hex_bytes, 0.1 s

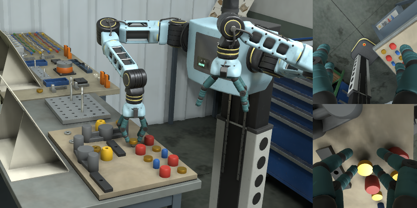R -50 775 1755, 0 100 0, 98 0 19, 39, tips 19 -27 131, 19 28 131, -19 22 135, -19 -21 135. L 212 497 1384, 0 100 0, -97 0 23, 112, tips 19 66 131, 19 -66 131, -19 -66 131, -19 66 131. Base. Camera 831, 2 35 94, 100 -5 0

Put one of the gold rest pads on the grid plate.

83E7CE73B800800800A69800800800800800800800800800800800800800800800800800800000800800800800800800800800800800800800800800800
